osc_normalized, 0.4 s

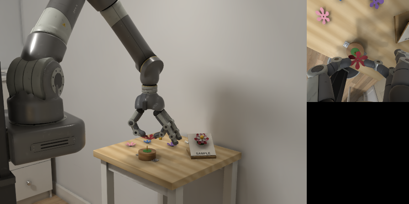R 530 146 89, 0 0 -100, 60 -80 0, 32, tips 0 -29 158, 30 109 169, 0 26 160, -30 109 169. Base. Camera -236 -923 500, 58 79 -20, 81 -59 0

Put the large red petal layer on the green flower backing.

[-0.017, 0.042, -0.055, 0.001, -0.002, 0.028, 0.77, 0.000, 0.000, 0.000, 0.000, 0.000, 0.000, 0.000, 0.000, 0.000, 0.000, 0.000, 0.000, 0.000, 0.000, 0.000]
